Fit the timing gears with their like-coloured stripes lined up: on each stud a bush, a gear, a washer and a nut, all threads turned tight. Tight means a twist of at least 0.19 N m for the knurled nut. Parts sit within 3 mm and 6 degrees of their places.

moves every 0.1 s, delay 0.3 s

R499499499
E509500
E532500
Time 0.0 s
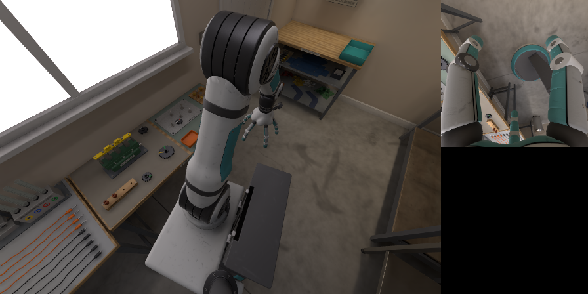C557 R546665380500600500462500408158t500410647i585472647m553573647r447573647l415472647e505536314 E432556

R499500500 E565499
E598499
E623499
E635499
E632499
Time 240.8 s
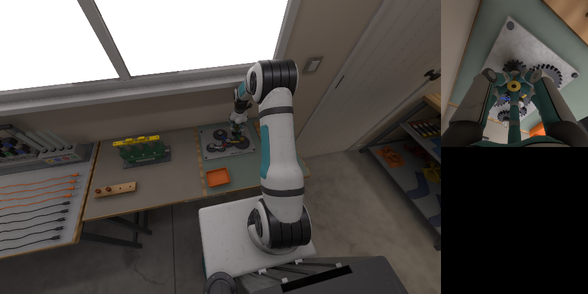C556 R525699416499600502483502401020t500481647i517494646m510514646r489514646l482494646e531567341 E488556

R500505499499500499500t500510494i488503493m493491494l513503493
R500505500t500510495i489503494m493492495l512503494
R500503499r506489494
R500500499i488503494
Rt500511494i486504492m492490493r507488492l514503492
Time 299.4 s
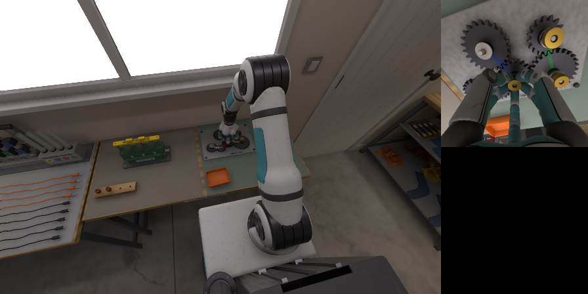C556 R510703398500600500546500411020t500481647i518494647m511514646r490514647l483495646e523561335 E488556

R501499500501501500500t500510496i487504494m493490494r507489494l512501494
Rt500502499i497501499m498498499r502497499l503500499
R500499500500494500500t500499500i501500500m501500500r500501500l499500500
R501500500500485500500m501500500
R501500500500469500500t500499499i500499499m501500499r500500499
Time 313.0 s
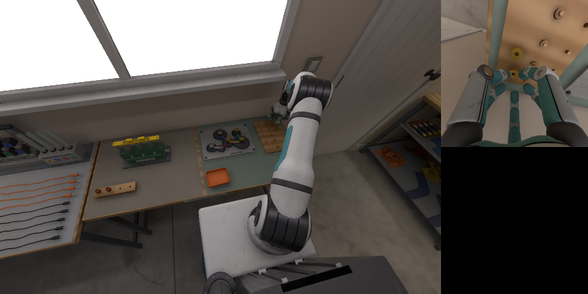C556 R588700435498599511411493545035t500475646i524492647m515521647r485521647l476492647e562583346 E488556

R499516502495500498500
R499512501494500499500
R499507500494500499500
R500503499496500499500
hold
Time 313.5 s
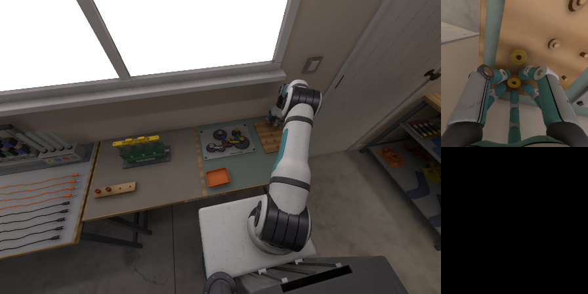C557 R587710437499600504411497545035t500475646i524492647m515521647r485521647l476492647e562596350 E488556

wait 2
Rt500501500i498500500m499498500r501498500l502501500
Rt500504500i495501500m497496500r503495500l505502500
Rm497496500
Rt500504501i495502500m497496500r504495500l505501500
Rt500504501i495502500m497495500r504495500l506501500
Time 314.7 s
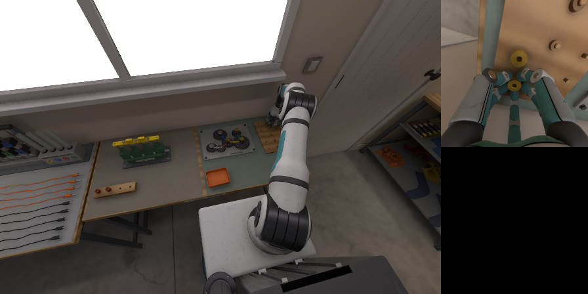C556 R588711437500600500411500545022t500480648i519494648m511515648r489515648l482494648e562599351 E488556

Rt500513493i481506489m489485489r511484488l518506489
Rr511484489
R500498499
Rm489486490
hold
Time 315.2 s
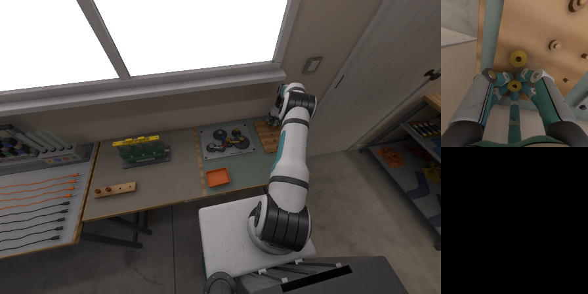C557 R587711437500600500411500545020t500481646i518494646m511514646r490514646l483495646e562599351 E488556

R500498499501500500500
R500493498508500501500
R499486497514498503500
R494475495511494502500
R487469495505489499500
R475471493502482497500
R464478490501475496500
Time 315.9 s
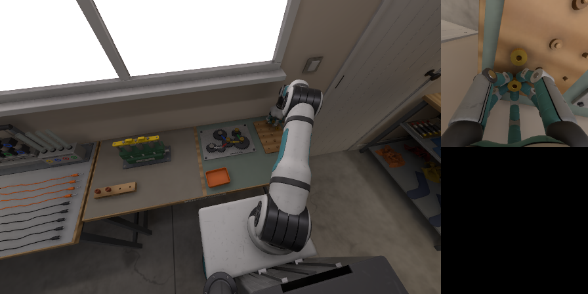C557 R587707437497599513410492542020t500481646i518494646m510514646r490514647l483495646e562586347 E488556

R457487487500471496500
R452494485500469496500
R450498485500469495500
R450499485499469495500
R451499486499468496500
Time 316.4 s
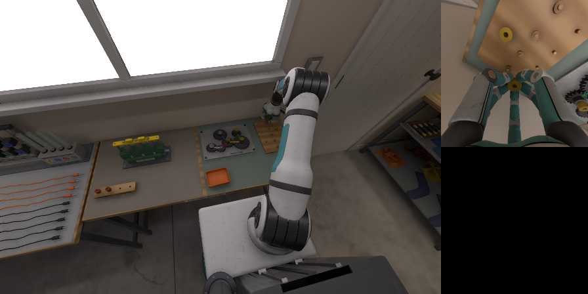C556 R569696432497599515400497500020t500481646i518494646m510514646r490514647l483495646e552572343 E488556

R451498486499468496500
R451499485499469496500
R451499486499469496500i482507489m490485490l518505489
R452499486498468497500
R451498485498468497500
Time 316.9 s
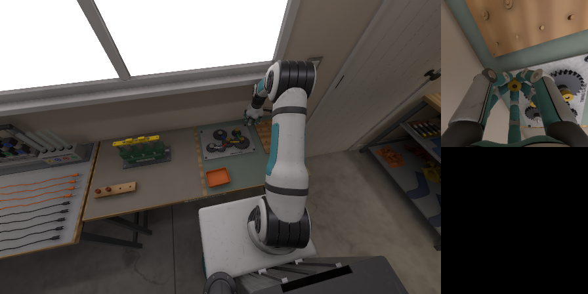C556 R541695425498599512419505442020t500481646i518494646m510514646r490514647l483495646e538566340 E488556

R451499485499469497500
R452499486499470497500
R456501487499472498500
R462503489498476499500
R474505491498484499500
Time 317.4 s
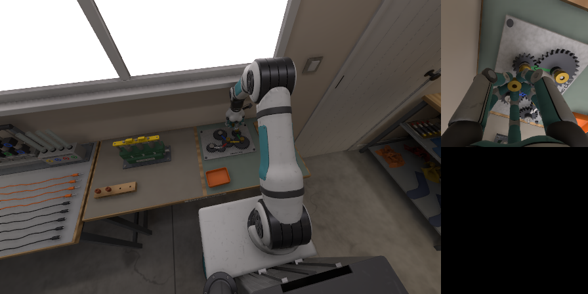C556 R514695418499600508467508406020t500481646i518494646m511514646r490514646l483494646e525564338 E488556

R486505495498491500500
R495502498499495500500
hold
hold
R502499499500501501500
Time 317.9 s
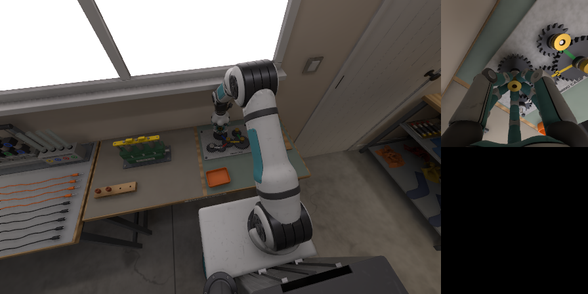C556 R499698413499600505500505400020t500481646i518494646m511514646r490514646l483494646e519566338 E488556

hold
hold
hold
hold
hold
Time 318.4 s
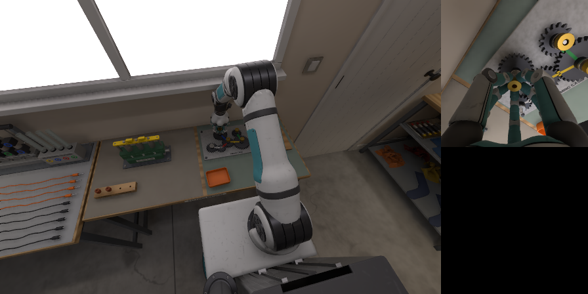C556 R498698413499600505500505400020t500481646i518494646m511514646r490514646l483494646e519566338 E488556

R502499500
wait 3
R501500499
R502502498
R502503498
R502504499
R501504500
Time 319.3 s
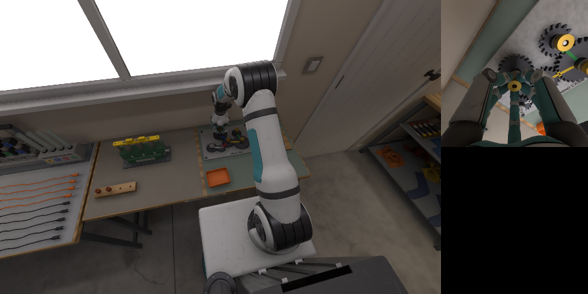C556 R499699413499600505500505400020t500481646i518494646m511514646r490514646l483494646e519566338 E488556

R501503500499500499500
R501503500
R500504500499500500500
R501503499499500500500
Rt501513493r510485490l517504490
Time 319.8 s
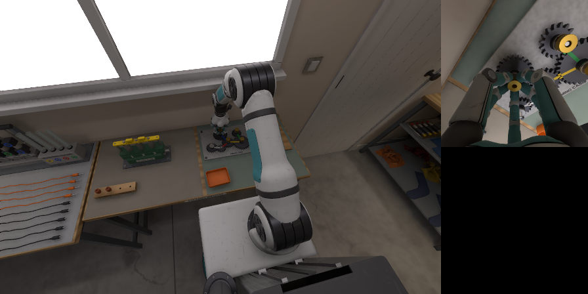C556 R499701413500600504500504400020t500481646i518494646m511514646r490514646l483494646e518568339 E488556

hold
hold
R500500500500507501500
R501500500500517501500
R501500500500528501500
R501500500500537501500
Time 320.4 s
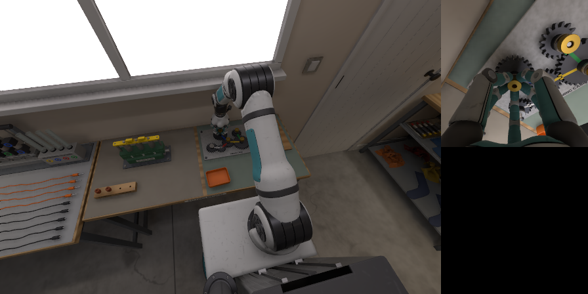C556 R499702413500600502500502400020t500481646i518494646m511514646r490514646l483494646e518569340 E488556

R501500500500545501500
R501500500500550501500
R501500500500552501500
R501500499500552502500
R501500499500552502500
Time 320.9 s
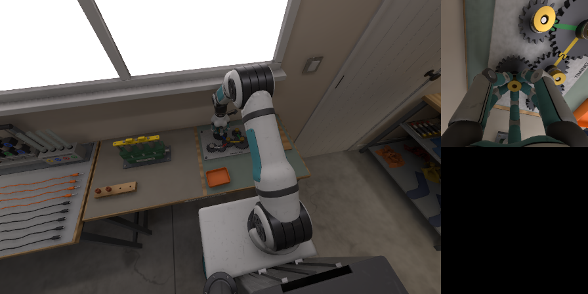C556 R499702414500600502438502422020t500481646i518494646m511514646r490514646l483494646e518569340 E488556

R501500499500552501500
R501500499500552501500
R501500499500552502500
R501500499500551502500
R500500499500551501500
